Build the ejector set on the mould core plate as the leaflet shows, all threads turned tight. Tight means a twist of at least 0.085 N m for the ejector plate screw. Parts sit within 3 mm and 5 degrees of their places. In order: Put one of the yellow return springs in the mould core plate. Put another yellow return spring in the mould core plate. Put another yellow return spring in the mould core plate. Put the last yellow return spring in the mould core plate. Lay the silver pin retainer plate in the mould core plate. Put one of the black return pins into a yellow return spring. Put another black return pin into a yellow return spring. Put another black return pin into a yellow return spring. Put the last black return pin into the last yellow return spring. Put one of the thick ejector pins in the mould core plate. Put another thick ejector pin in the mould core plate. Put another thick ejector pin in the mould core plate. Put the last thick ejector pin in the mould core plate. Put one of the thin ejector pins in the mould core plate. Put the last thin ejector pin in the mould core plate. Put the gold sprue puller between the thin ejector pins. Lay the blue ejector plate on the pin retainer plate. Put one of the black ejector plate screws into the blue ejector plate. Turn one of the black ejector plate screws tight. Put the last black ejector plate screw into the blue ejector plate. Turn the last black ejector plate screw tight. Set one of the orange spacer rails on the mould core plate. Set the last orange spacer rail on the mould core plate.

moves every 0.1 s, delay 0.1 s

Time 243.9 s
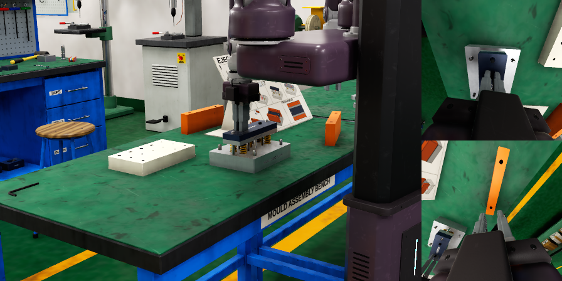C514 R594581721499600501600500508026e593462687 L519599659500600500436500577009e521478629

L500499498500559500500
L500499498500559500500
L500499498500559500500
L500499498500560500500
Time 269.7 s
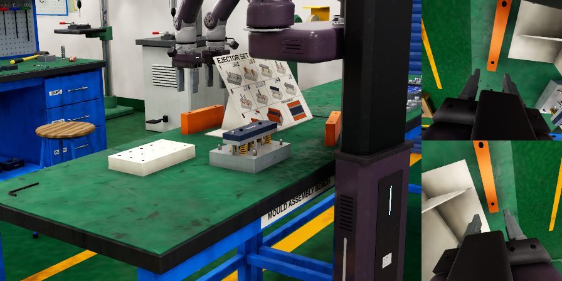C514 R503588787499600501424499565052e544483756 L479588759501600499576499435052e503484713

R500530502 L501532498500499501500
R500531503 L500533498
R501529501 L501530498
R501524499 L501525498
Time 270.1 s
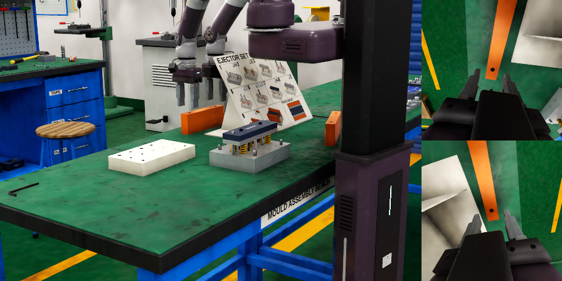C514 R503601789500600500424500565052e543494758 L479602758500600499577499436052e502494714

R501521499 L501521499
R500517499 L501518499
R500510499 L501511499
hold
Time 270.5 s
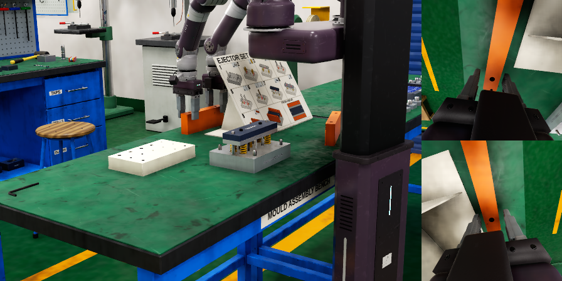C514 R503610789500600500424499565052e542503758 L479612758500600499577499436052e502503715

R501499499
R501498499501500501460 L500498499500500500460
R501499499500500500460 L500498499500500500460
R501499499500500500466 L500499499500500500460
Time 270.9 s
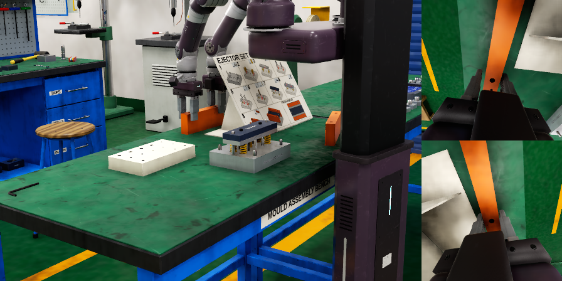C514 R503610789499600501424498565030e542504758 L479612758500600499577499436030e502504715

L500499499501500500490
L500499499500500500490
L500499499500500500490
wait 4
R501492499 L500492499
R500484498 L500484498
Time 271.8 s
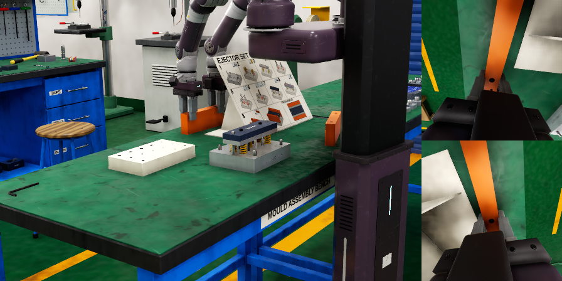C514 R503610789499600501424499565030e542504758 L479612758500600499576499436030e502504715

R496474493500498500500 L497474492500498500500
R491467486501497501500 L493467484501496501500
R486462477501496501500 L490467473501495501500
R482464471501495501500 L487469466500494500500
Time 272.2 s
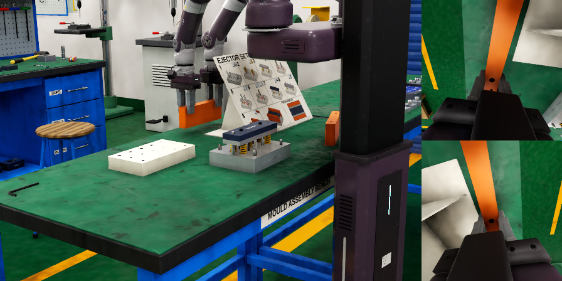C514 R500603785499600501422499563030e541496756 L477604754500600499578499438030e501495713

R478467469500494501500 L484467464499494501500
R478469469500494501500 L484469464499494501500
R479470470500494501500 L485471465499494500500
R480473469500494500500 L487473464499493500500
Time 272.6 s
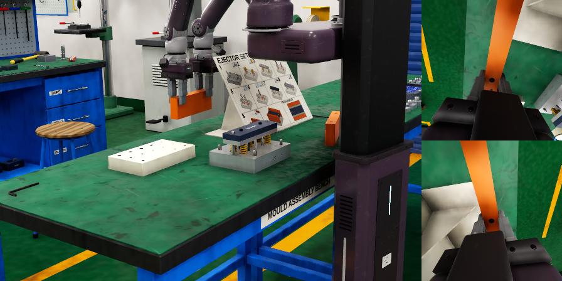C514 R491592772499600501417499556029e538488747 L471593738500600500583500444030e496480705

R480474468500493501500 L487475463499493501500
R480476467501493501500 L488477461500493501500
R481478465501494501500 L488479460500493500500
R481480464500494501500 L488481460500494500500
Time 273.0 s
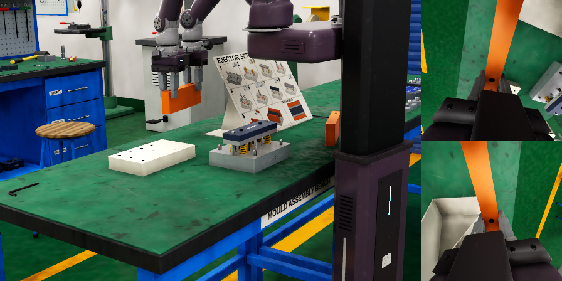C514 R482584757500600501412499547030e534483739 L465586723501600500588499453029e492470696

R482483464500494501500 L488484459499494501500
R483486463500495501500 L489487459499494501500
R484489462500495501500 L490490459499494500500
R484490463500494501500 L491491459499494500500
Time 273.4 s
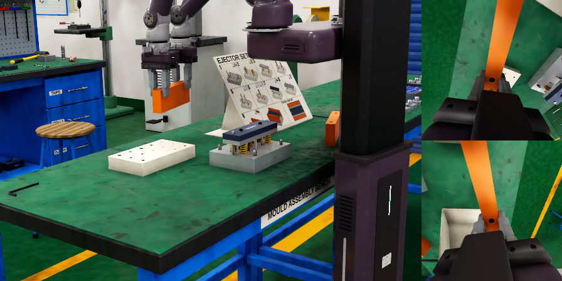C514 R473580741500600501408499540030e531483729 L460582705501600500592499460030e488464685

R487491469500495501500 L493492465500495501500
R491492477500496501500 L495493474500496501500
R497493488500498501500 L499494486
hold
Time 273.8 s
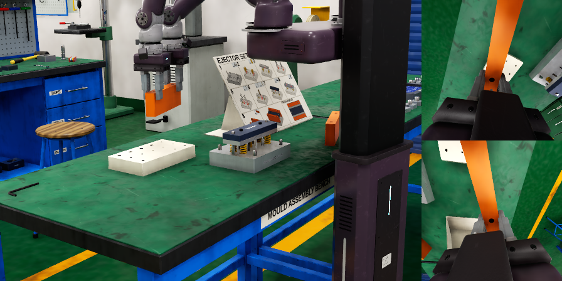C514 R468580729500600500406499534030e528487721 L456582692501600500594499466030e485461677

hold
hold
B494501502
B483502506
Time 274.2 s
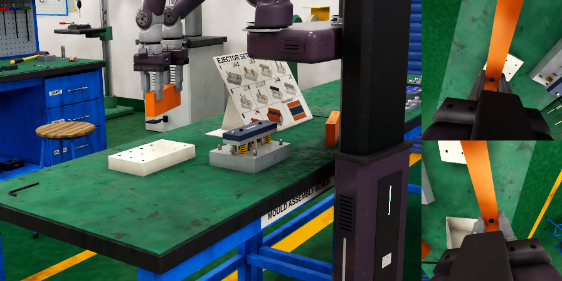C514 R468580729499600500406499534030e528487721 L456582692501600499594499466030e485461676

L503493496 B470503511
R505489495 B459504514
B450505517
B443505520
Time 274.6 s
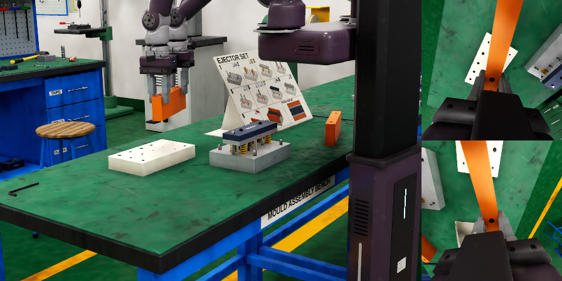C514 R474580713499600500405499531030e534486709 L464582676501600500595499470030e492461663

B438505522
B436506523
B436506523
B438506522
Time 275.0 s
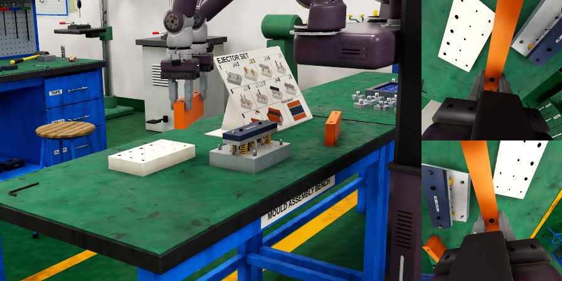C514 R489580685499600500403499525030e548487686 L481582647501600499597499476030e509461638

B444505520
B451505517
B461504514
B472503510
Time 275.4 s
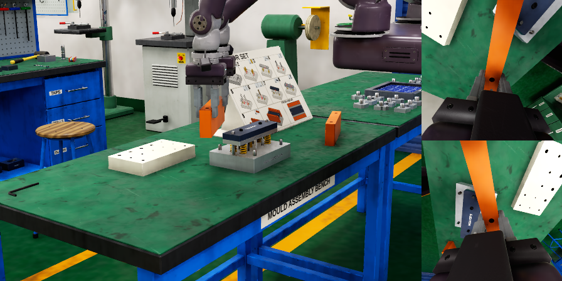C514 R504580661499600501402499519030e563487665 L498581623501600500598499482030e526461615

B484501506
hold
hold
hold
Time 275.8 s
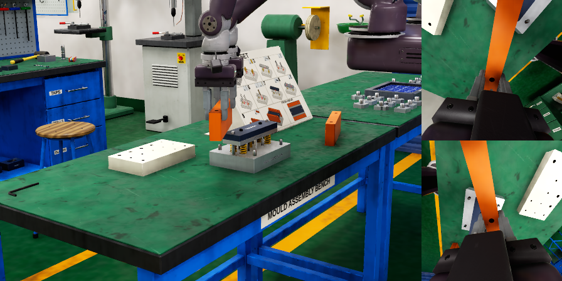C514 R507580656499600500402499518030e568488659 L502582618501600500599499483030e532462608

hold
hold
hold
hold
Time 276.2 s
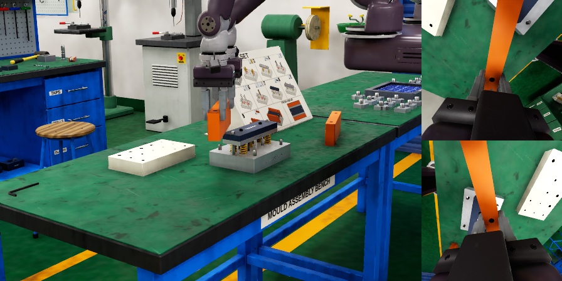C514 R507580656499600500402499518030e568487659 L502582618501600500599499483030e532461607

hold
hold
R509492513500505500500 L503493514500505500500
R517490525500510500500 L504492528500510500500
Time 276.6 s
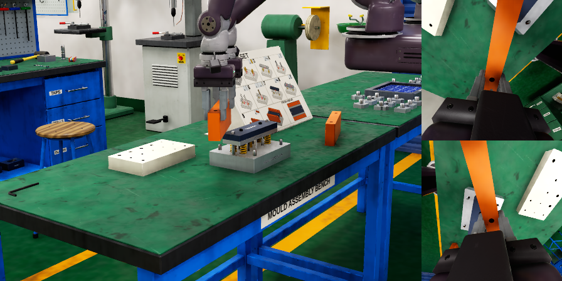C514 R507580657499600500402499518030e568487659 L502582619501600499598499482030e532461608

R521488536500512501500 L504490540500512501500
R522488541500514501500 L504493545500513501500
R522488541500514500500 L503489547500514501500
R522488540500514500500 L503489547500514501500
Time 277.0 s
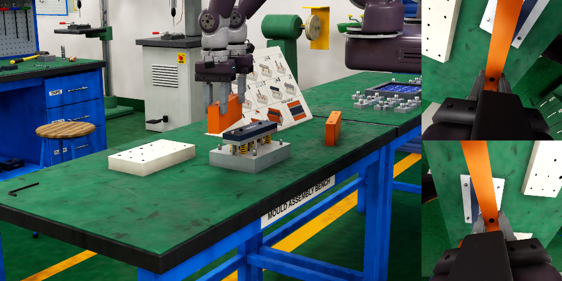C514 R515579672499600500407499538030e570479667 L503581636501600500593499463030e534463617

R522488539500515500500 L502489547500515501500
R522490537501514499500 L504491545500514500500
R519494531501512500500 L503494539500512501500
R515501524501510500500 L503501530500510501500
